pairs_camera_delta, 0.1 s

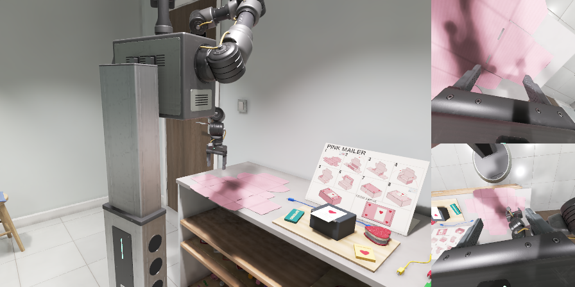R -82 -264 1254, -2 98 22, -75 -16 65, 91. L 4 125 1508, -2 98 22, -82 -14 56, 91. Base. Camera 542, 2 -98 -22

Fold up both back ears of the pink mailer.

R: position x=+23 y=+40 z=+3 rotation rx=-0.3 ry=+13.7 rz=+3.0 grip=-32 | L: position x=+0 y=+14 z=+3 rotation rx=+0.0 ry=-0.1 rz=+0.5 grip=-40 | base forward=+0 left=+0 turn_left=+0.0
